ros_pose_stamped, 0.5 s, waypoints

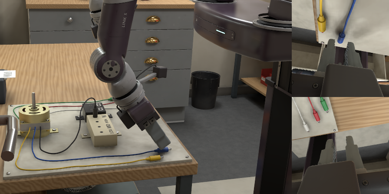R 349 -225 129, -33 0 -94, 0 -100 0, 22. L 325 161 34, -56 -4 -82, 6 -100 0, 21. Base. Camera 606 1031 459, -25 -91 -33, -97 25 4
right_pose: {position: {x: 0.3494, y: -0.2246, z: 0.1289}, orientation: {x: -0.986, y: 0.000, z: 0.168, w: 0.000}}
right_gripper: {position: 0.0218}
left_pose: {position: {x: 0.3253, y: 0.1607, z: 0.0339}, orientation: {x: 0.955, y: 0.029, z: -0.296, w: 0.010}}
left_gripper: {position: 0.0211}
base: {forward: 0.0000, left: 0.0000, turn_left: 0.000}

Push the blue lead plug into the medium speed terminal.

right_pose: {position: {x: 0.3494, y: -0.2248, z: 0.1289}, orientation: {x: -0.986, y: 0.000, z: 0.168, w: 0.000}}
left_pose: {position: {x: 0.3263, y: 0.1612, z: 0.0178}, orientation: {x: 0.955, y: 0.027, z: -0.295, w: 0.009}}
